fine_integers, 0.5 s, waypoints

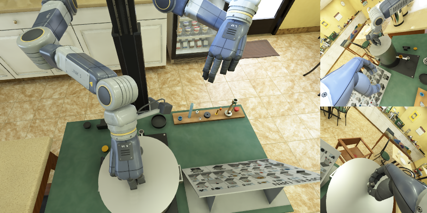R 699 57 329, 0 0 -100, 100 2 0, 15, tips 15 30 124, 25 61 125, 6 60 125, -10 43 56, -22 42 51. L 477 295 470, 0 0 -100, -83 56 0, 36, tips 15 -21 124, 24 -72 126, 6 -72 125, -10 -40 66, -21 -39 60. Base. Camera 830 113 807, -59 4 -81, 10 100 -2
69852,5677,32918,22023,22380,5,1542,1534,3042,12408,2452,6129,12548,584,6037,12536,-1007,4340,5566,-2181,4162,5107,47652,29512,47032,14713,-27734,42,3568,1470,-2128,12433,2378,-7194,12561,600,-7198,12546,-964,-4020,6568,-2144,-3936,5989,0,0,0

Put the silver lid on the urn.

69824,5686,32444,22019,22380,16,43,1711,5003,11729,2227,5027,12170,589,5262,12210,-1024,4372,5539,-2135,4140,5155,47621,29534,47040,14714,-27739,37,3569,1483,-2133,12435,2369,-7166,12558,597,-7173,12540,-967,-4012,6563,-2125,-3946,5992,2,8,2
